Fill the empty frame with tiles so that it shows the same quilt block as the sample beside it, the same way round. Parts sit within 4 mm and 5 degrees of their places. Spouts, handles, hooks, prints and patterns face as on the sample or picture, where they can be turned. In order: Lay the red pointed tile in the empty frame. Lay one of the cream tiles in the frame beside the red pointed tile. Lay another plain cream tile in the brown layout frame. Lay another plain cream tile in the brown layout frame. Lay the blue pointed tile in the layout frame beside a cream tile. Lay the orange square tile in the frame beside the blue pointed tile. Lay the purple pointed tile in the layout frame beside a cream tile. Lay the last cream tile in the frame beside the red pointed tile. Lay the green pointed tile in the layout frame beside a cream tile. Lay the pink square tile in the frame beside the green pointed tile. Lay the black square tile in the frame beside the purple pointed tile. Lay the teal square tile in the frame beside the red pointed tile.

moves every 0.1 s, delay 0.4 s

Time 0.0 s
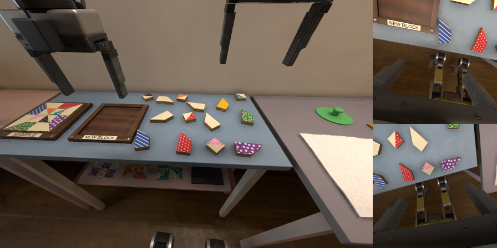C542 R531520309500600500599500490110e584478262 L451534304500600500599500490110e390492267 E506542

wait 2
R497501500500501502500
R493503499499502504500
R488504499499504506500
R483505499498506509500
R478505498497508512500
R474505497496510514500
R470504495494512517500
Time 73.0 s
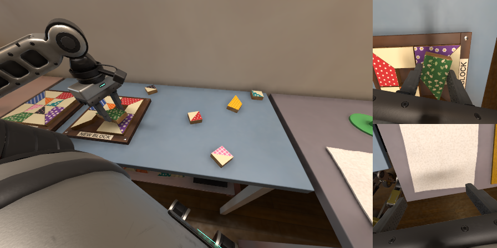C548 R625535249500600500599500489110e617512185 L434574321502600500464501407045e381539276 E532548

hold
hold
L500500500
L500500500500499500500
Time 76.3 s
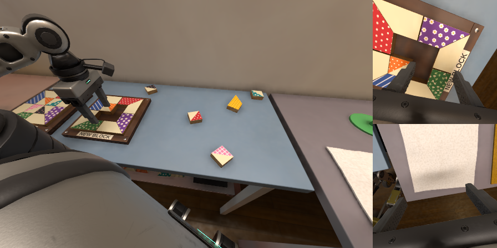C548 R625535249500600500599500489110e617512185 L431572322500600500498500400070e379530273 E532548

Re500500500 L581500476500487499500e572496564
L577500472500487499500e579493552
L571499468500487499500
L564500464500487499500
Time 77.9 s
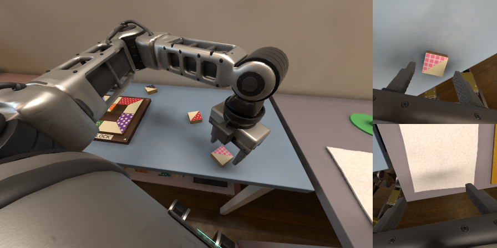C548 R625535249500600500599500489110e617512185 L524577289500600500558500418070e466526330 E532548

L499515501500501501500
L499514501
L500509500
L500505500500500500460
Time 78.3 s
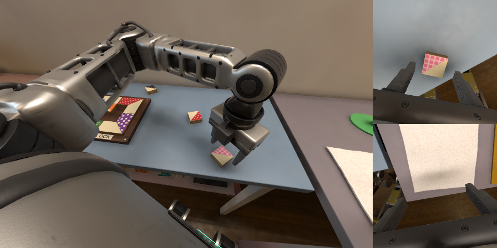C548 R625535249500600500599500489110e617512185 L524579289501600500557500418070e465527331 E532548

L500502500500500500460
L500500500500500500460
L500500500500500500490
L500499500500500500490
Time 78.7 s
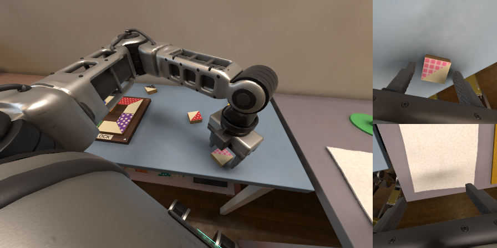C548 R625535249500600500599500489110e617512185 L524584289500600500557500418070e465530331 E532548

L500494500500500500490
L500487500
L497481502500499500500
L492477506500497500500
L480479515500493500500
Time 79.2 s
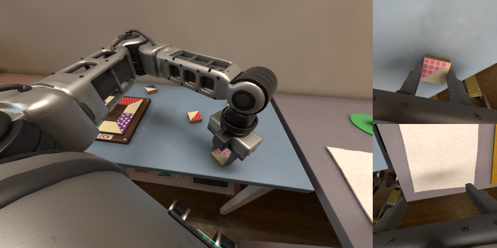C548 R625535249500600500599500489110e617512185 L524584289500600500557500418045e465530331 E532548

L468484523500490500500
L457491530500488501500
L451497533500487501500
L446500535500487501500e429501486
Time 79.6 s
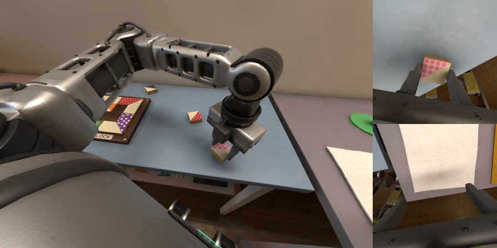C548 R625535249500600500599500489110e617512185 L522576290500600500558500419045e463526331 E532548

L441500535500487501500
L437500533500487502500
L434500531501486502500
L431500528501486502500
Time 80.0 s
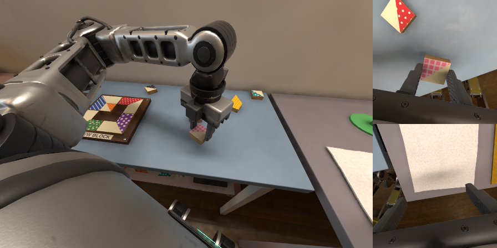C548 R625535249500600500599500489110e617512185 L505572302500600500571500430045e440526331 E532548

L429500524501487503500
L429500519501487503500
L431500516501486503500
L433501513501486503500
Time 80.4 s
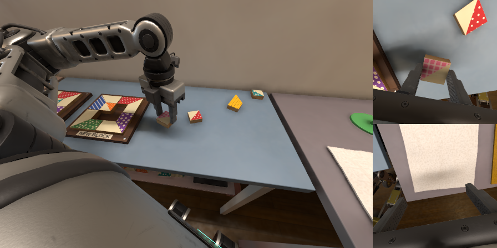C548 R625534249500600500599500489110e617511185 L479571317498600500584501446045e408527317 E532548

L437502509502487503500
L444504507502488503500
Re501500500 L453506505501489503500e491503470
L469506503501492503500
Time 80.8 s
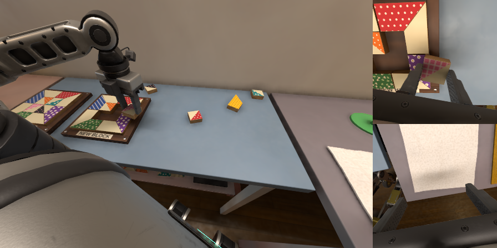C548 R625534249500600500599500489110e617511185 L448571325495600501593504464045e387529294 E532548

L484504502501496502500
L494502501
hold
L500499500
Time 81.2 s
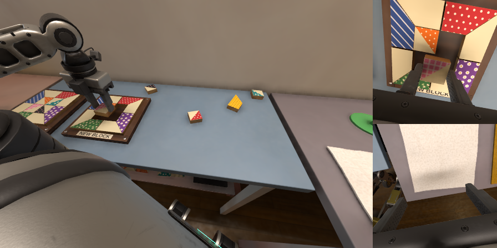C548 R625534249500600500599500489110e617512185 L424573328492600501598508482045e380530276 E532548

hold
L500500500
hold
L500501500
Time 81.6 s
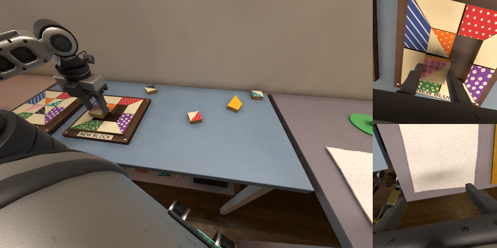C548 R625535249500600500599500489110e617513185 L420575329490599502598510485045e379531273 E532548

L500502499500499499500
L501505498
L501508499
L500511500
L499511500
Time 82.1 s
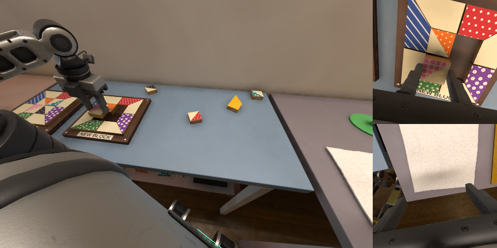C548 R625535249500600500599500489110e617512185 L420575329490599502598510485045e379531273 E532548

L499509499
L499507499
L500505500
L500502500
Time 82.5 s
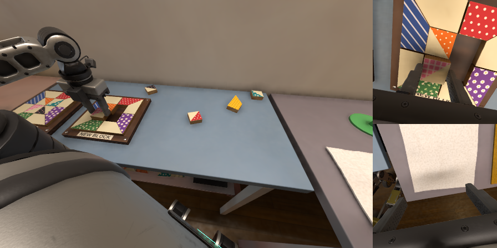C548 R625535249500600500599500489110e617512185 L420579328491600501599509486045e379531272 E532548

L500500500500500500510
L500500500500500500508
hold
hold
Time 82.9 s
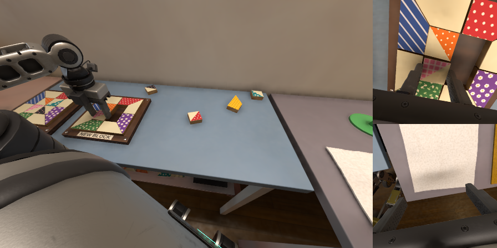C548 R625535249500600500599500489110e617512185 L419582328491600501599510486045e379530272 E532548

L499500500
L497500500
L497500500
L498500500
hold
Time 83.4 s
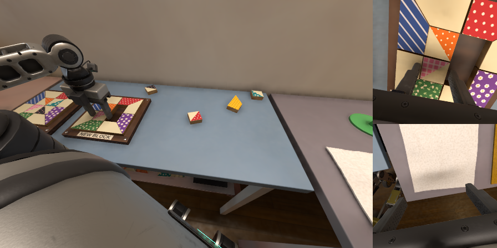C548 R625535249500600500599500489110e617512185 L419582328491600502599510486053e379530272 E532548

hold
hold
L500495500500500500504
L500489501500501500517
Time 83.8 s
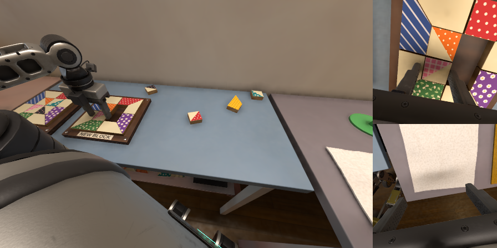C548 R625535249500600500599500489110e617512185 L418582328491600501599510486053e379530271 E532548

L503484505500502500500
L508482511499505500500
L519483526498513499500
L529487541498521498500
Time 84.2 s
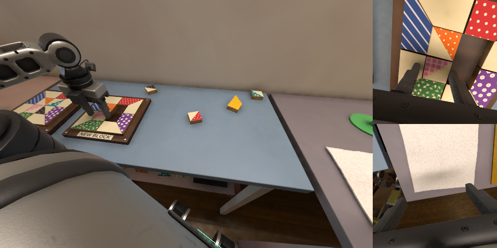C548 R625535249500600500599500489110e617512185 L418580328491600501599509486069e379530271 E532548

L537493550498526497500
L541498554498528497500
L542502557499529498500
L542506557499529498500
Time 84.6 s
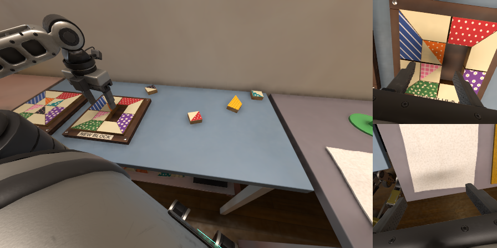C548 R625535249500600500599500489110e618513185 L424573337492600501596508472070e381530279 E532548

Re500501500 L539510553500527497500e542500543
L534513547500524497500e540499534
L523511532501517499500
L512508517501509500500
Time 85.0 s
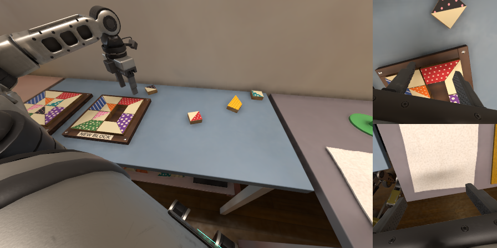C548 R625535249500600500599500489110e617512185 L442572360496600500576503435070e394529304 E532548

L503504507
L500501502501501499500
hold
hold
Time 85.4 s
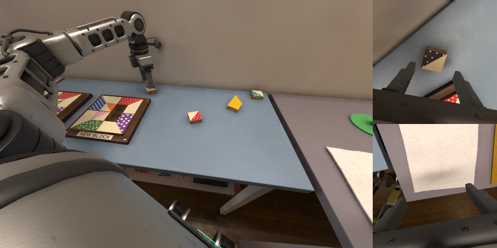C548 R625535249500600500599500489110e617512185 L455577376499600499553500415070e411529319 E532548

L500506501
L501512501
L501514501500499501500
L500513500
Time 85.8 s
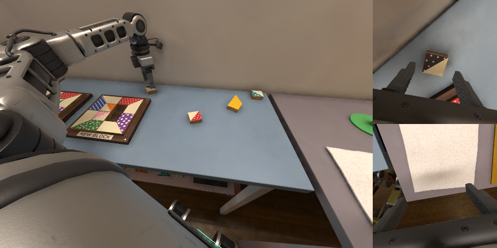C548 R625535249500600500599500489110e617512185 L455577378500600500551500414070e412529320 E532548

L500509500500500500500
L499505500500500500460
L500502500500500500460
L500500500500500500460
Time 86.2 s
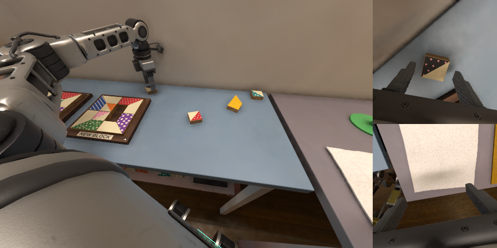C548 R625535249500600500599500489110e617512185 L455582378500600500552500415070e412531320 E532548

L500500500500500500490
L500499500500500500490
L500494500500500500490
L500487500
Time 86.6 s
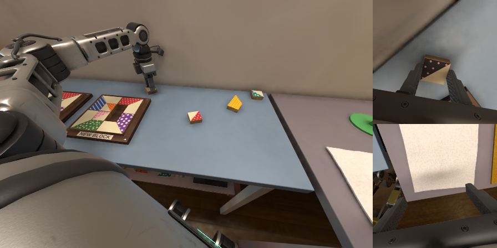C548 R625535249500600500599500489110e617512185 L455584378500600500552500415045e412531320 E532548

L499481497500496500500
L497477493500489500500
L492479483500476500500
L487484473500462500500
L483491466499453499500
